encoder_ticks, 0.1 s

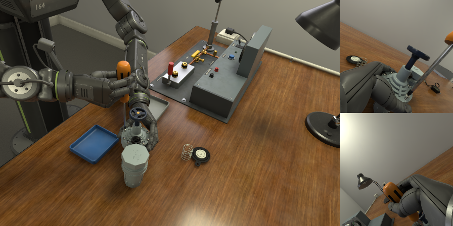R joints 55 72 -67 107 35 6 125, 569 -208 249, 25 96 -10, 97 -24 6, 10, tips 14 28 104, 20 51 104, 6 51 104, -9 36 48, -18 35 43. L joints 50 -3 -70 58 -1 -12 126, 601 -223 70, 8 -95 -31, -100 -8 -1, 71, tips 13 1 105, 18 -87 105, 3 -79 107, -11 -78 103, -23 -77 90. Torso joints 638. Camera 840 -581 566, -29 69 -67, 87 49 12
2676,2863,1282,3271,2447,2118,3473,10,14,28,104,20,51,104,6,51,104,-9,36,48,-18,35,43,2616,2015,1247,2704,2040,1912,3486,71,13,1,105,18,-87,105,3,-79,107,-11,-78,103,-23,-77,90,638

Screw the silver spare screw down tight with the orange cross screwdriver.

2321,2759,1707,3360,2343,1893,3459,0,14,49,96,18,42,101,5,42,100,-9,36,47,-18,35,42,2617,2014,1245,2701,2043,1912,3488,56,14,-19,105,16,-78,107,3,-65,104,-10,-76,103,-23,-77,90,638
